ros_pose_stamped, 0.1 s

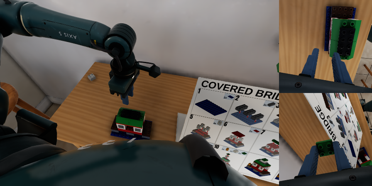R 440 -205 332, 1 1 -100, -99 16 -1, 31. L 339 168 159, 2 0 -100, -100 0 -2, 28. Base. Head 22 50. Camera 100 28 512, 59 24 -77, 37 -93 0
right_pose: {position: {x: 0.4396, y: -0.2047, z: 0.3324}, orientation: {x: -0.648, y: 0.762, z: 0.000, w: 0.005}}
right_gripper: {position: 0.0307}
left_pose: {position: {x: 0.3391, y: 0.1679, z: 0.1586}, orientation: {x: -0.706, y: 0.708, z: -0.006, w: 0.007}}
left_gripper: {position: 0.0285}
base: {forward: 0.0000, left: 0.0000, turn_left: 0.000}
head: {pan: 0.380, tilt: 0.878}

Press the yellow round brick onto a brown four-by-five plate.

right_pose: {position: {x: 0.4397, y: -0.2046, z: 0.3324}, orientation: {x: -0.648, y: 0.762, z: 0.000, w: 0.005}}
right_gripper: {position: 0.0000}
left_pose: {position: {x: 0.3938, y: 0.2048, z: 0.1446}, orientation: {x: -0.619, y: 0.785, z: -0.007, w: 0.020}}
head: {pan: 0.379, tilt: 0.878}
